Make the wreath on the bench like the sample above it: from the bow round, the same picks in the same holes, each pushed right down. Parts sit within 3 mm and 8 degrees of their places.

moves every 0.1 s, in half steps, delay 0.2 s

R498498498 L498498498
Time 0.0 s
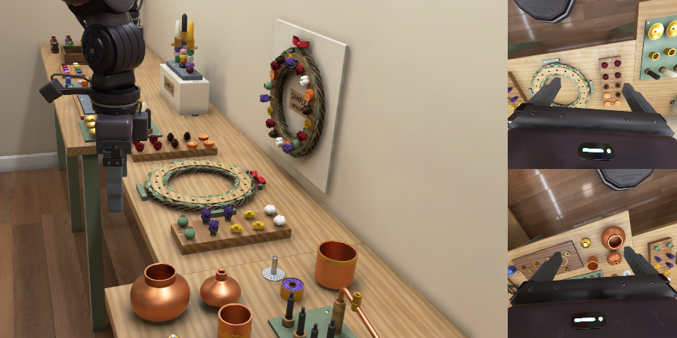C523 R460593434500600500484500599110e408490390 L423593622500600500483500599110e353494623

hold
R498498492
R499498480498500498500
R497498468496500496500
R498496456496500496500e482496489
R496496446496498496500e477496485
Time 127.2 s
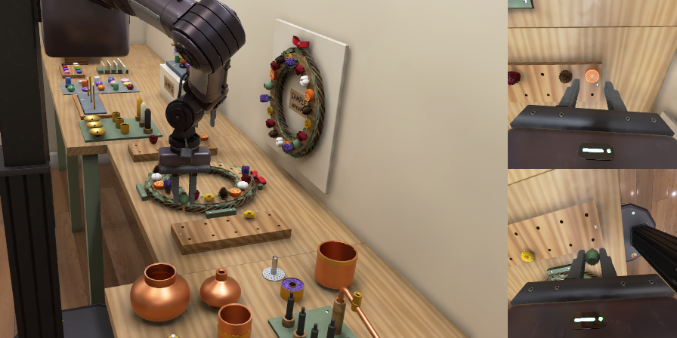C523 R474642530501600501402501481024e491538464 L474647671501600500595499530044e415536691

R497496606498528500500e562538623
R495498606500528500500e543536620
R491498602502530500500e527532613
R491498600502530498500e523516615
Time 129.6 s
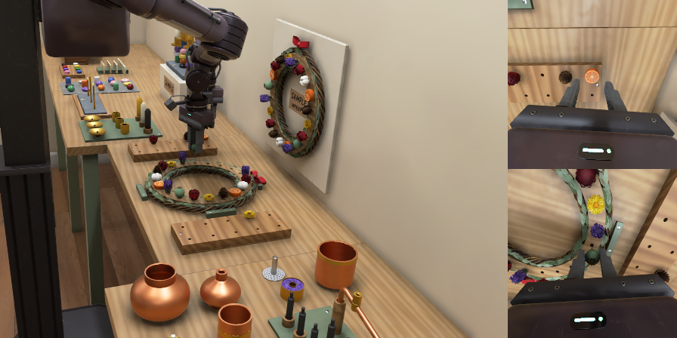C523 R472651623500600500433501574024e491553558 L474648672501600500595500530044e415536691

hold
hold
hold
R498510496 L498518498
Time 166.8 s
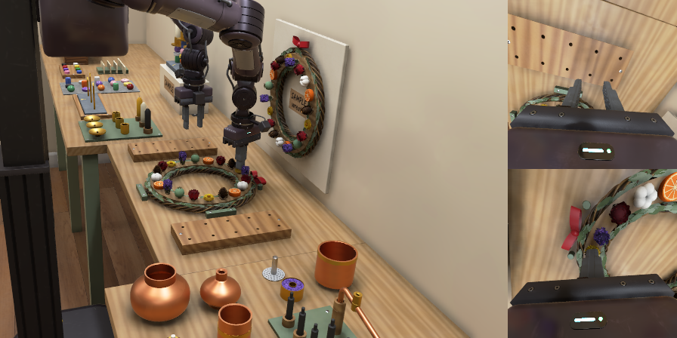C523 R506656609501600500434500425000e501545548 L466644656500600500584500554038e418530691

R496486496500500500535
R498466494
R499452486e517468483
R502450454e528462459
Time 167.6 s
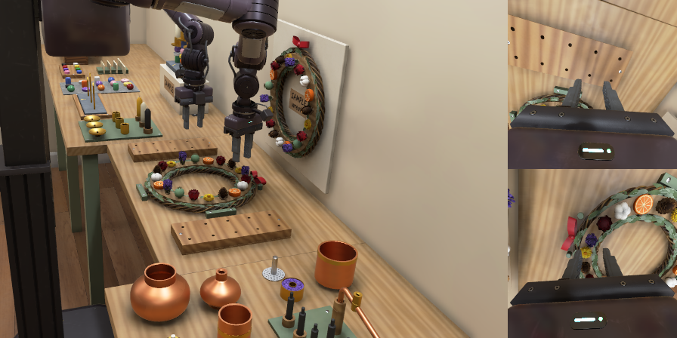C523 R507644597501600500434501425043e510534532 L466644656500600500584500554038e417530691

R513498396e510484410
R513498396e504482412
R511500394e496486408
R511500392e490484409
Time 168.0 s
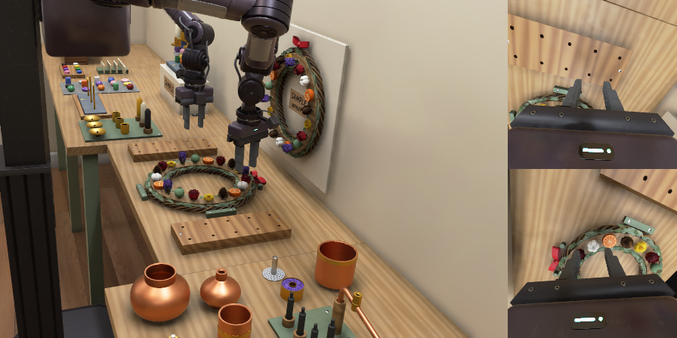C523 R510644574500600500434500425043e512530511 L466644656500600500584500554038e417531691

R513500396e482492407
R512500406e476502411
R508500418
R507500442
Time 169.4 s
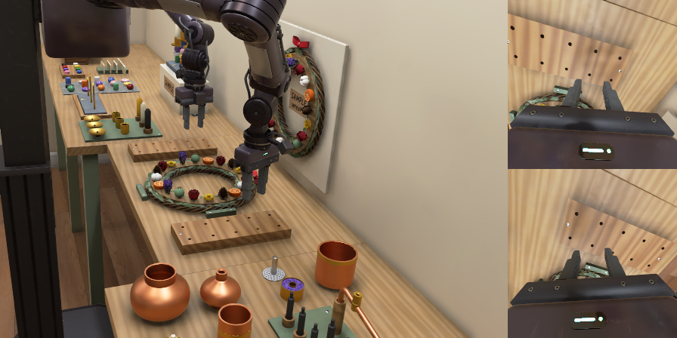C523 R515644540500600500434500425043e505528482 L467644656500600500584500554038e417531691

hold
hold
hold
hold
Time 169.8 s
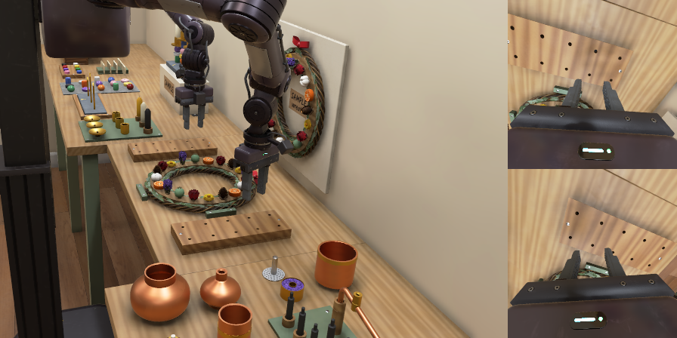C523 R515644540500600500434500425043e505528482 L467644656500600500584500554038e417531691

hold
hold
hold
hold
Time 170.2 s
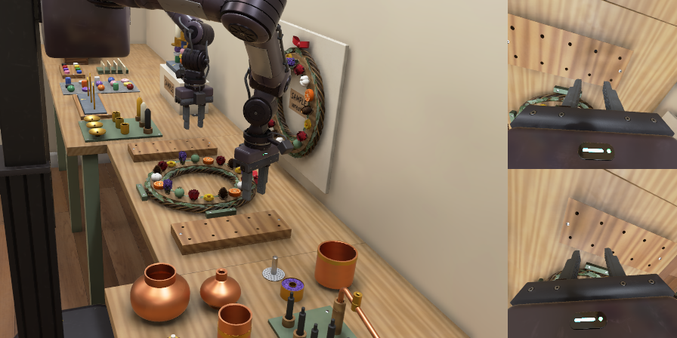C523 R515644540500600500434500425043e505528482 L467644656500600500584500554038e417531691

done
